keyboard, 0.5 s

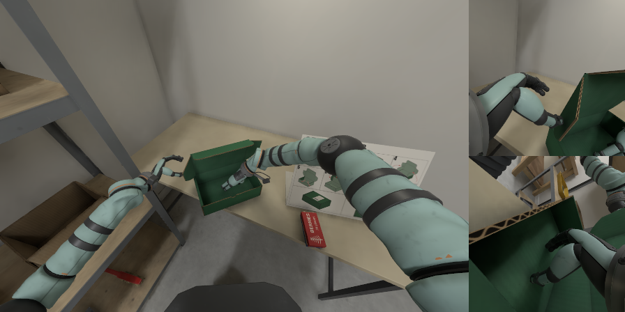R -4 599 407, -16 95 27, -88 -2 -47, 58, tips 10 4 104, 15 75 105, 3 75 105. L -197 452 396, 77 49 41, 37 18 -91, 56, tips 11 -7 105, 18 -75 105, 3 -76 105. Base. Head -3 39. Camera 614, 0 70 71, 100 -1 0

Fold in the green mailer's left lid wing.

R> x1 L> d46 r5 w18 x7 thumb 1 -7 0 index 0 5 0 middle 0 5 0
